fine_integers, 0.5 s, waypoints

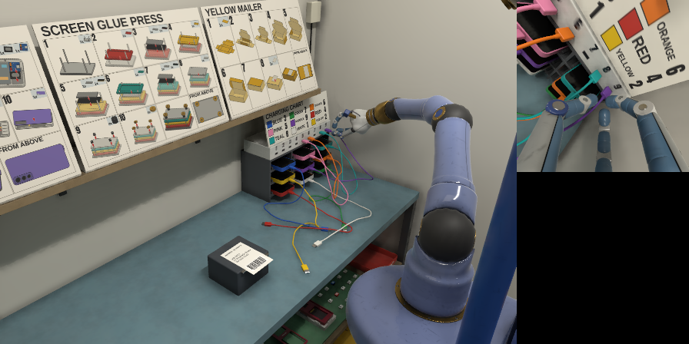R 629 -496 190, 86 0 -50, 23 -89 39, 15, tips 0 -18 147, 11 6 145, -12 10 146. Base. Camera -130 816 759, 59 -67 -45, -75 -66 0
62862,-49606,18997,24675,5990,14227,1466,0,-1759,14652,1121,641,14488,-1197,983,14589,0,0,0

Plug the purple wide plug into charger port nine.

62645,-49621,19022,24712,6009,14196,3434,0,-2492,14606,2172,1202,14649,-2159,1296,14611,5,-2,1
